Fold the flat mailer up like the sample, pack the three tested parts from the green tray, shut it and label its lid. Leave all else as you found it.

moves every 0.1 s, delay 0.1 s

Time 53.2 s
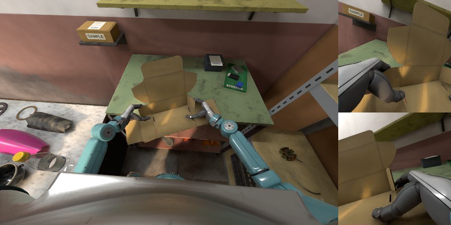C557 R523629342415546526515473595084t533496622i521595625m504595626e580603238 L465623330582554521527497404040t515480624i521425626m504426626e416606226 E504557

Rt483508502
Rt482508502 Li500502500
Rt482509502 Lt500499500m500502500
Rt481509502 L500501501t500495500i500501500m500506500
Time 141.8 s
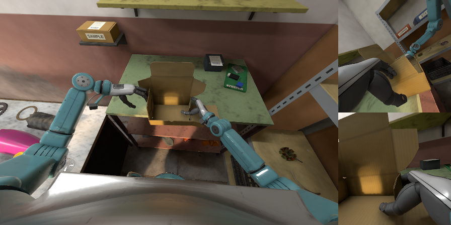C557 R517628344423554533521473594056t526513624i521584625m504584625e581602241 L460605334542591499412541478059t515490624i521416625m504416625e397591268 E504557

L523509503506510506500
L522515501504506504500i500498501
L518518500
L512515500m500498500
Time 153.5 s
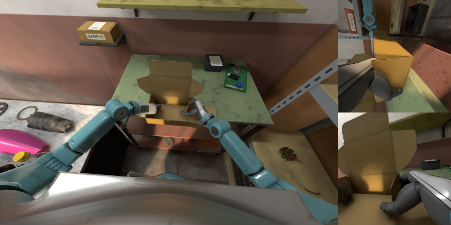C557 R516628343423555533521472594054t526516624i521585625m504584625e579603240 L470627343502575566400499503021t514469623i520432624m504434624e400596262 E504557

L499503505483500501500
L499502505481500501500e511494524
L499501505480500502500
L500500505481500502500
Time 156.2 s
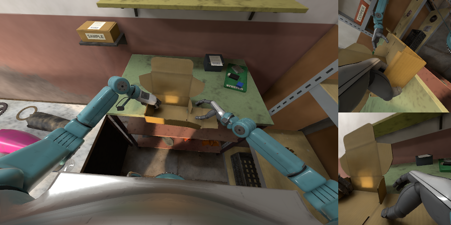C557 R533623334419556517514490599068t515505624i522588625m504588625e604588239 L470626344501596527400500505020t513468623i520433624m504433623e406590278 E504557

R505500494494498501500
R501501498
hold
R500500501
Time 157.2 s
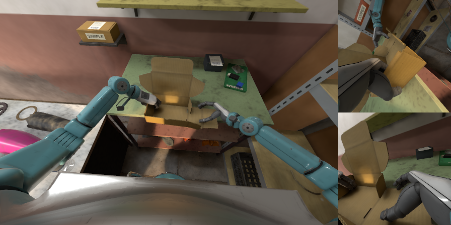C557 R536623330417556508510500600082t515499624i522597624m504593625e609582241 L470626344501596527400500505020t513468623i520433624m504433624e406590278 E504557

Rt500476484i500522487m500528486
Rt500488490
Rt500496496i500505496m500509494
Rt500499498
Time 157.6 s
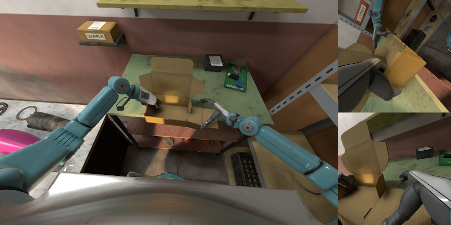C557 R536623330417556508510500600096t515465607i521629607m504629609e609582241 L470626344501596527400500505020t513468623i520433624m504433624e406590278 E504557

hold
R500500498499500500500t500499499
R498501496498501501500
R493501493497501501500
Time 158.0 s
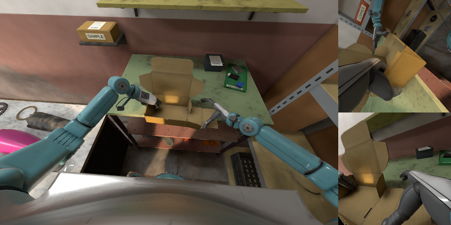C557 R536623329417555508510501599096t515464606i521630607m504631608e609583240 L470626344501596527400500505020t513468623i520433624m504433624e406590278 E504557

R487502492496500501500
R482502498497497500500
R477502505499493500500
R475501511500491500500
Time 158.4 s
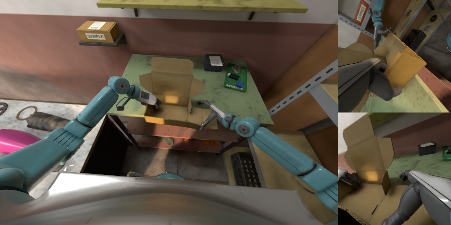C557 R530624327417555503507505600096t513463606i521630607m504631608e607585240 L469626344501596527400500504020t513468623i520434624m504433624e406590278 E504557

R474500513500491501500 Lt506468485i500517494m500508498
R474500512500495501500t507501501
R475500509t510501502 L507502494498501499500m500507498
R480500507t513501503 Lm500505498
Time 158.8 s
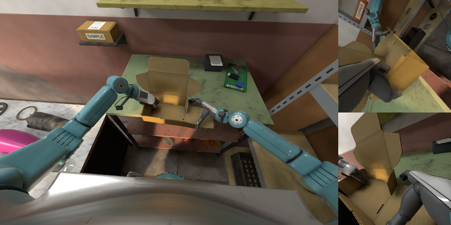C557 R522624330417555491494506600096t505463604i521630607m504631608e603585250 L467626345499596527400498503021t510475624i520440623m504438623e405589278 E504557

R485499506t516501503
R488500506t518501503 Lt511459484
Rt520502503 Li500509496
Rt522502503
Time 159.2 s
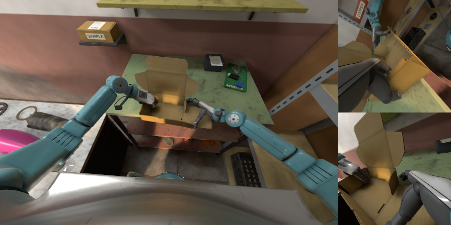C557 R519624330417556490492506599096t506463604i521630607m504631608e602586251 L466626346499596527400498503022t507478624i520442622m504440622e405589278 E504557

Rt522503503
Rt522503503
R491499506500506502500t522504503
R493498506
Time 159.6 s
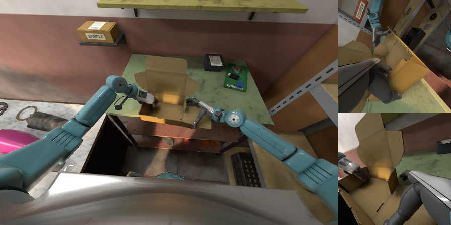C557 R519624330418556490491505600096t512462604i521630607m504631608e602586251 L466626346499596527400498503022t507478624i520442622m504440622e405589278 E504557

R496498506t520505504
R500499505
R503500504499507502500t516506504
R505500503
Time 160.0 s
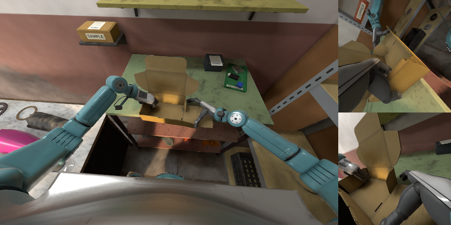C557 R522624330417555491492505600096t519462605i521630607m504631608e603585250 L467626345500596527400499503021t508477624i520442622m504440622e405589278 E504557

R507500503t513507504
R509501503500506500500t513507503
R511502501500507500500
R512502498499508500500t508507504
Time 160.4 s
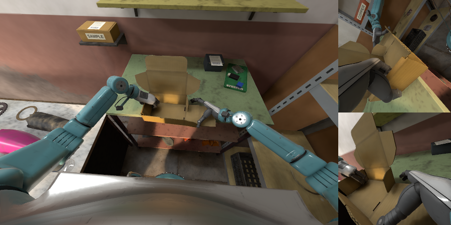C557 R527623330416554493495505600096t527462604i521630607m504631608e606584248 L468626344500596526400499504019t509473624i521441622m504439622e406589278 E504557

R515502494499510499500t504507504 Lt509464485i500511496
R517502491500512499500t501506504 Lm500505498
R518501489500513499500t498504502 Lt508467486i499513495
R517501489500512500500t496501501
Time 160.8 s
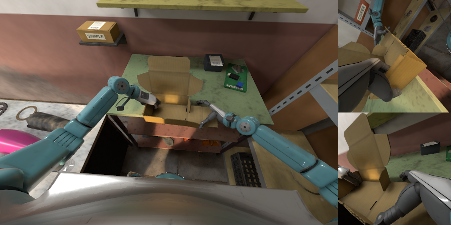C557 R532624327417555503507505600096t529467608i521630607m504631608e608583242 L469626344501597526400500504018t510470623i521438623m504437623e406590278 E504557

R512501492500508500500t495499499 Lt508469487i499516494m501508497
R506501496500504499500t490496498 Lt507476492i500512496m501507498
R502500499500502499500t491496498 Lt506481494i500510497m500505499
R501500500t493497498 Lt506479493i500511496m500506498
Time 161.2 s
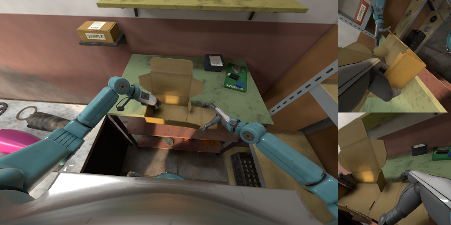C557 R537624324418556512517505598096t518466607i521630607m504631608e608585233 L470626343501597526400500504018t510470623i521437623m505436623e406590277 E504557

Rt497498499 Lt506475491i500514495m500507497
Lt507471489i499516494m500509497
Lt507470487i499517493m500509496
Lt507467486i499521492m500513496
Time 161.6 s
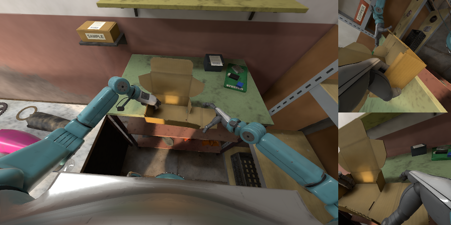C557 R537624324418556512517505598096t515464606i521630607m504631608e608585233 L470626343501597526400500504017t510469623i520437623m504436623e406590278 E504557

R499499499 Lt507470488i500519493
R499499498 Lt506476492i500515495m500510497
Lt506471490i499516494m501510496
Lt506468487i498518492m501511495
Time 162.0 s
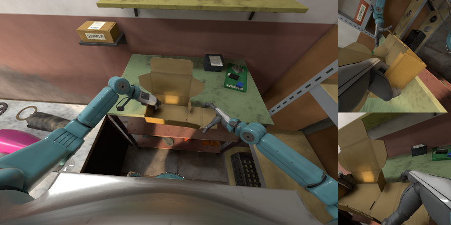C557 R536624324418556512517505598096t515464606i521630607m504631608e608585232 L470626343501597526400500504017t510470623i522438624m504437624e406590278 E504557

Lt507466486i498519492m501512495
hold
R499500500
R498501500 Lt507467486
R494503498501501500500
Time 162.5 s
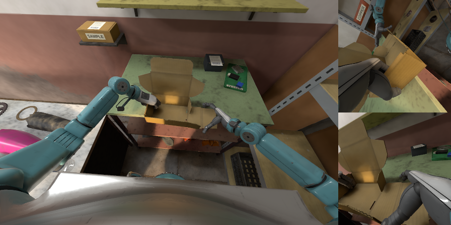C557 R536624324418556512517505598096t515464606i521630607m504631608e608585232 L470626343501597526400500504016t510469624i520438623m505437624e406590278 E504557

R488506496503501500500
R485508495504501499500
R486509496503501499500
R490507498
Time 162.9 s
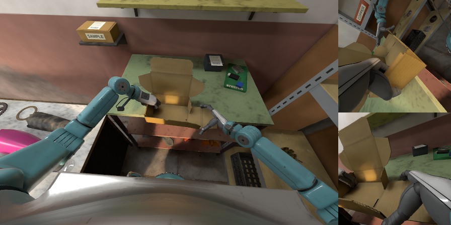C557 R532626322418556515518501598096t515464606i521630607m504631608e603590229 L470626343501597526400500504016t510469624i520438623m505437624e406590278 E504557

hold
R498499500500502500500
R500494501500505500500
R502492502500506500500
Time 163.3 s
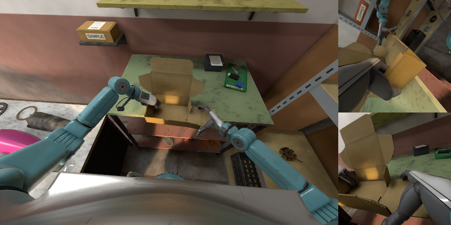C557 R529627322419556517520500598096t515464606i521630607m504631608e600593227 L470626343501597526400500504016t510469624i520439623m505437624e406590277 E504557

R503495502500505500500 Lt506468486i501520491m500513494
R502498501500504500500
hold
Li497519492
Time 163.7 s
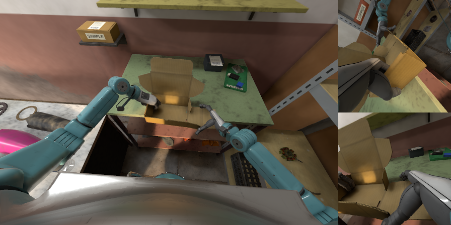C557 R530625323420556523527500596096t515464606i521630607m504631608e595596223 L470626343501597526400500504016t510469624i523439623m505437623e406590277 E504557

hold
hold
R500500500500501500500
R501500500500503500500
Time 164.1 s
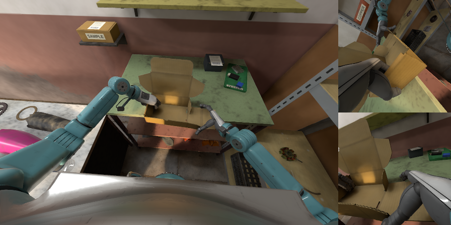C557 R530625323420556523528500596096t515463606i521630607m504631608e595596223 L470626343501597526400500504016t510469623i521439623m505437623e406590277 E504557

R503501498500509500500
R506502496501515500500
R507503495501518500500
R508503496500519500500
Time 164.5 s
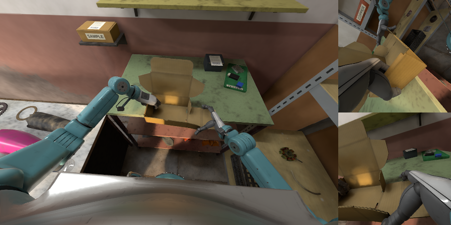C557 R532625322424555533540499592096t515464606i521630607m504631608e586600216 L470626343501597526400500504016t510469623i520439623m505437623e406590277 E504557

R507504496500519500500e448509475
R507506496500518500500e452504480
R505506500500514500500e464502488
R503504504500509500500e478502497
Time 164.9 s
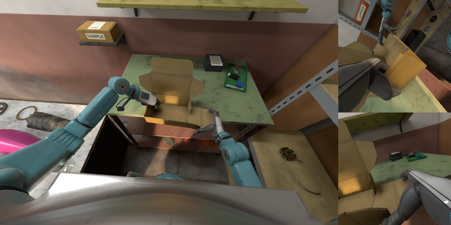C557 R536627321435555553563499578096t515464606i521630607m504631608e565604205 L470626343501597526400500504016t510469623i520439623m505437623e406590278 E504557

R503502508e493503505 Lt505471489i500518493
R502501510e502503510 Lt505470488i500518492
R502500511e506503512 Lt506468487i499520491
R501500512e507503513 Li498519491
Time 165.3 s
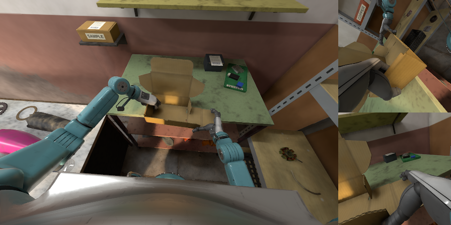C557 R537628325440555558569499573096t516463606i521630607m504631608e561606208 L470626343501597526400500504016t510469624i522439624m505438623e406590278 E504557

R499498514500496500500e515502517
R497497515500492500500
R494496516500488500500
R491496516500485500500
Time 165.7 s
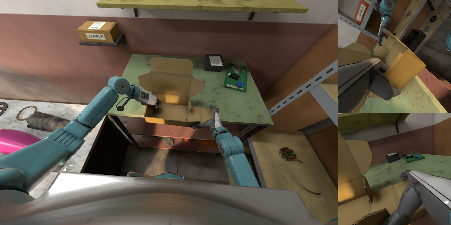C557 R537627329437555554565499576096t515464606i521630607m504631608e566606213 L470626343501597526400500504016t509469624i520439623m505438623e406590278 E504557

R490497515500483501500t501500499
R490498513500484501500
R494498508500489501500
R497499504500494501500
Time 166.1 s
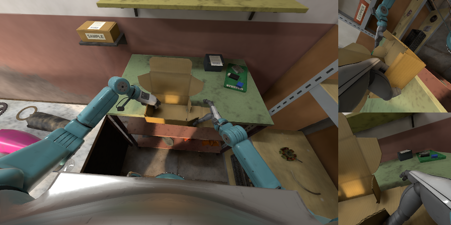C557 R532626335425555538545499589096t514463605i521630607m504631608e583602227 L470626343501597526400499504016t510469624i520439623m505438623e406590277 E504557

Rt501501501
hold
hold
R498500501500499500500 Lt505468487i500520491m500513494
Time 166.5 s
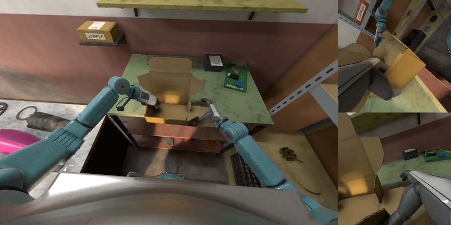C557 R531626336423554534540500592096t515463606i521630607m504631608e588600230 L470626343501597526400500504016t510469624i520439623m505438623e406590277 E504557

R496499502500496500500t502501501
R491499503499490500500
R487499503499485500500
R485498503499482500500
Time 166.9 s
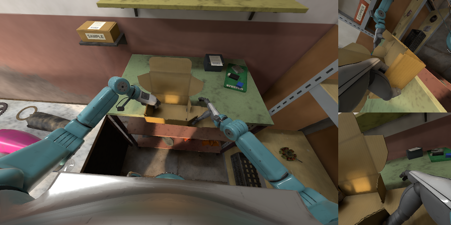C557 R528625336420554526530500595096t515464606i521630607m504631608e591598234 L470626343501597526400499504016t509469624i518439623m504438623e406590278 E504557

R484498503498481500500
R483498501497481500500
R483497498497483501500e515467541
R485497495497489501500e506480525
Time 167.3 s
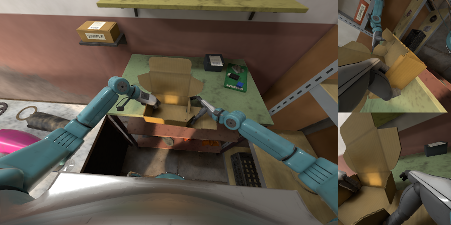C557 R520624336416554499501503600096t515464606i521630607m504631608e604582256 L469626343501597526400499504016t508470624i518441623m505438623e406590277 E504557

R487498492497496500500e500496508
R489500490497501500500e496508494
R493499492498506500500e495513486
R496499495499506500500e495511487
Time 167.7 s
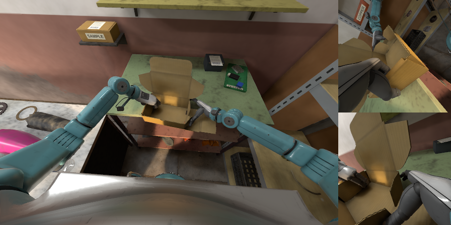C557 R516624332416554497500506600096t515464606i521630607m504631608e603583255 L470626343501597526400500505015t506470624i518442622m505438623e406590277 E504557

R498499498500504500500t501500500e496508491
Re498505496
Rt502499500
hold
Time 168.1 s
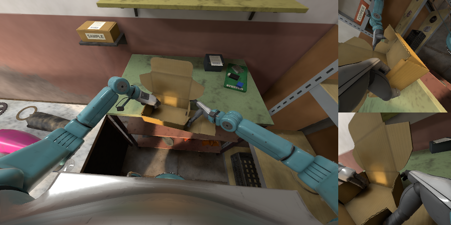C557 R516624332416554500503506600096t515464606i521630607m504631608e602585253 L470626343501597526400500505015t506470624i518442622m505438623e406590277 E504557

hold
R501500499
R503500498
R508500496500499499500 Lt510466487m500513494
R512500493500498499500
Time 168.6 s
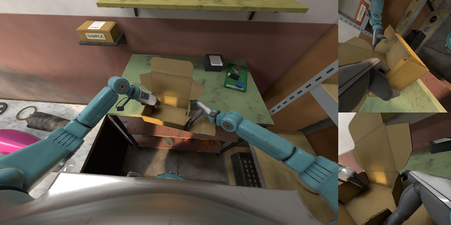C557 R516623331416554500504506600096t516463606i521630607m504631608e603585253 L470626343501597526400500505015t506470624i518442622m505438623e406590277 E504557

R510500490501499499500
R504500487500501499500 Lt509469488i502515493m500512494
R496500486500504499500t499500500 Lt508475492i502511495m500510495
R491500487500505500500 Lt508477493i502510496m500510496
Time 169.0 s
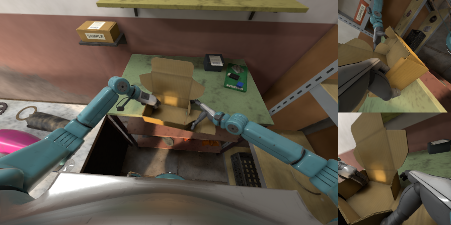C557 R520623327417555499503505600096t517463606i521630607m504631608e606583249 L470626343501597526400499504015t506470624i519442622m504438623e406590277 E504557

R488500492499506500500 Lt508475492m500510495
R488500498499507500500t499500500 Lt509471490i500512495m500512495
R488500502500508500500 Lt510467487i499514494m500513494
R490500502500507500500 Lt510466486m500514493
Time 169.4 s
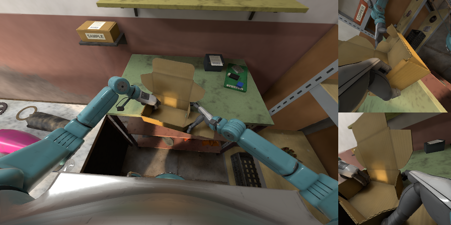C557 R516623324417555506511506599096t515463606i521630607m504631608e600591241 L470626343501597526400500505016t507471624i522442623m504438623e406590278 E504557

R493500501500505500500t499501500
R497500501500503500500 Lt511466487
Rt501501500
hold
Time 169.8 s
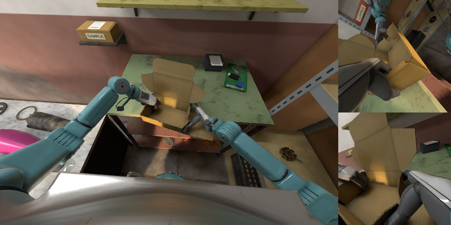C557 R513623325418555512519506598096t513464606i521630607m504631608e594596238 L470626343501597526400500505015t506470624i522443622m504437623e406590278 E504557

Rt502500500 Lt513467487
R499500500
Rt502500500
R499500502500500500500t502500500
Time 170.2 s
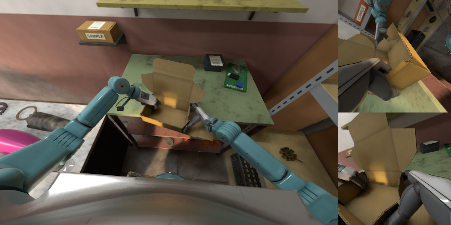C557 R513623325418555512519506598096t514464606i521630607m504631608e594596238 L470626343501597525400500505015t506470624i522443622m504437623e406590278 E504557

R500500504500498500500t503500500
R502500509500495500500t503501501
R504500513500492500500
R505500516500491500500
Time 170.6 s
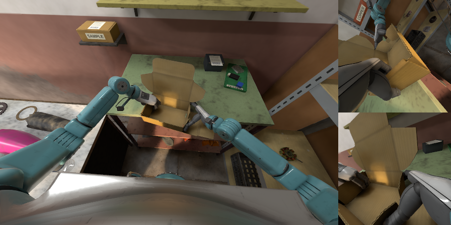C557 R514623328417555506511506599096t516463606i521630607m504631608e598592245 L470626343501597526400500505015t508470624i522442623m504438623e406590278 E504557

R505500517500490500500 L500501500
R505500518500490500500 Lt511467486i498515493
R505500517500491500500t501501501
R504500512499494500500e505478525
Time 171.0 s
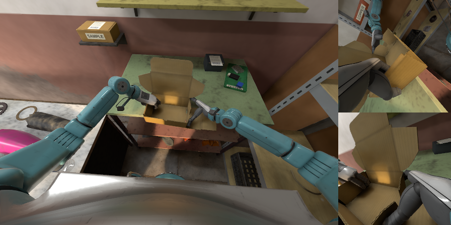C557 R516623334417555494497505600096t516463606i521630607m504631608e603580259 L470626343500597526400499504015t510469624i520440623m503439623e406590278 E504557

R502500507e501487514 Lt509468487i500518492
R500500503t500501501e500495505
R499500501500500500500e499500501
Lt507468487m501512494
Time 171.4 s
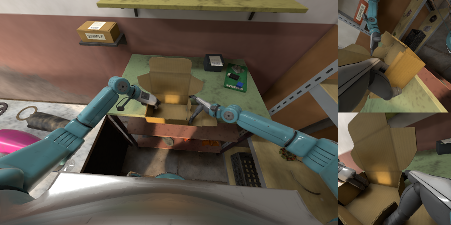C557 R516623336417555492494506600096t515464606i521630607m504631608e604577263 L470626344500597526400499504015t511469624i522440623m503439622e406590278 E504557

hold
L500500500500500500500
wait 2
Lt506469487
Lt505473490i499515493m501510495
Lt502488497i499507498m500504498
Lt500501500i500499500m500499500
hold
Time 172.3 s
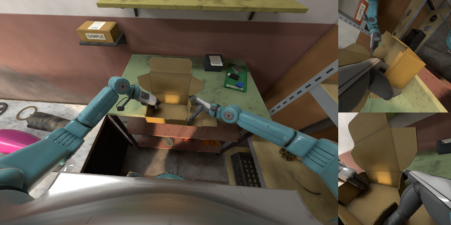C557 R516623336417555492494506600096t515464606i521630607m504631608e604577263 L470626344500597526400499504016t511470624i522440623m504439622e406590278 E504557

Lt500500499i500499500m500498500
Lt501500500i500499500m500498500
Lt501502499i500497500m500496500
Li500497500m500497500
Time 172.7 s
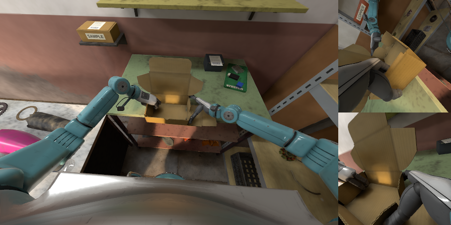C557 R516623336417555492494506600096t515464606i521630607m504631608e604577263 L470626344500597526400499504022t511474624i522437624m503437623e406590278 E504557

Li500497500m500499500
L500501500501500500500m500502500
Rt501500500 L500502499502500500500t504500501i500494502m501496503
L500503499507500500500t505494500i499499501m501497502
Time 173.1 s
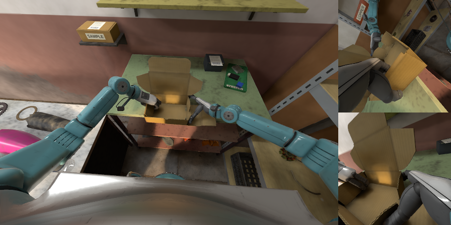C557 R516623336417555492494506600096t515464606i521630607m504631608e604577263 L470626344500596527400499504028t511476623i522433624m503435623e406590277 E504557

L500503500512501499500t504488499i499504500m501499501
L500503500516501499500t502486497i499508498m500504498
L500504500518500499500t501490498i500505499m500502499
L501505499519500499500t501494499m500501500
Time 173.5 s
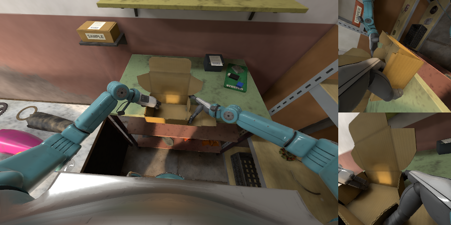C557 R516623336417555492494506600096t515464606i521630607m504631608e604577263 L470627344502591541400500505025t514473624i521433625m504433624e403592272 E504557

L500506500519501500500t500497499i500501500m500499501
L500507500518501500500t500498500i500500501
L501507501517500500500t500499500i500499501
L500507501513500500500m500499500
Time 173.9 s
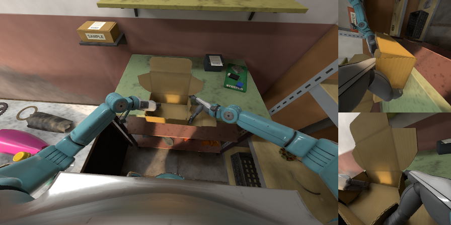C557 R516623336417555492494506600096t515464606i521630607m504631608e604577263 L470627345504575566400501506024t514473624i521434624m504433625e399595262 E504557

L500508501508500501500t501499500
Rt501500499 Li500498500
Lt500499500
Rt502500500 Lm500499501
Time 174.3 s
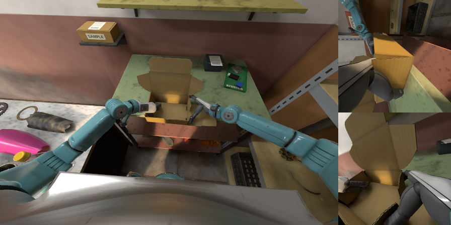C557 R516623336417555492494506600096t514464606i521630607m504631608e604577264 L470626345505570571400500506026t515474624i521434625m504432625e399596260 E504557

hold
Lt500499500
R501500501 Li500499501
R501500501500500499500
R502500499501500499500t503500500
